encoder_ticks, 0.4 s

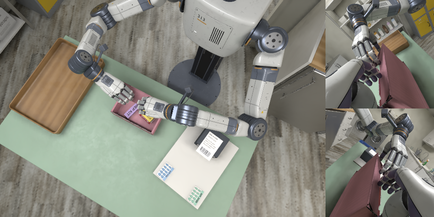R joints 55 46 -37 94 110 -84 -51, 519 -173 195, -2 28 -96, 0 96 28, 70, tips 14 0 124, 21 86 126, 4 84 125, -13 81 122, -27 83 110. L joints 59 25 -50 105 79 -68 -12, 505 -41 194, 4 -27 -96, -22 94 -27, 66, tips 15 -2 124, 20 -84 125, 4 -83 125, -12 -80 122, -28 -82 109. Torso joints 702. Base. Camera 650 124 1055, -19 -13 -97, -56 83 -1
2669,2574,1626,3119,3299,1092,1469,70,14,0,124,21,86,126,4,84,125,-13,81,122,-27,83,110,2722,2338,1480,3243,2947,1271,1912,66,15,-2,124,20,-84,125,4,-83,125,-12,-80,122,-28,-82,109,702,0,0,2048

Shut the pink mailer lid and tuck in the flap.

2548,2563,1728,3034,3469,1164,1337,58,16,7,124,21,88,126,4,88,125,-13,89,122,-27,88,110,2542,2371,1600,3255,3055,1476,1721,56,15,-6,125,21,-88,125,4,-88,125,-12,-89,122,-27,-89,109,702,0,0,2048
